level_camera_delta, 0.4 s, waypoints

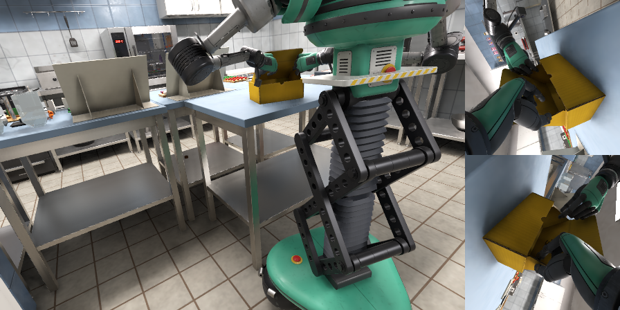R 300 134 1232, -17 33 93, -98 1 -19, 0, tips 17 34 124, 25 46 124, 6 45 63, -10 43 56, -22 41 51. L 134 124 1159, -17 42 89, -98 0 -19, 16, tips 15 -25 124, 15 -69 126, 6 -43 74, -10 -40 66, -21 -40 59. Base. Camera 1117, -4 40 91, 100 9 0

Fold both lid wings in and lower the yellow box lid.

R499501500500500500500t504517494i495488494m500500500r500500500l501500501 L445466473456497489501t500500500i500500500m500500500r500500500l500500500 B500500500
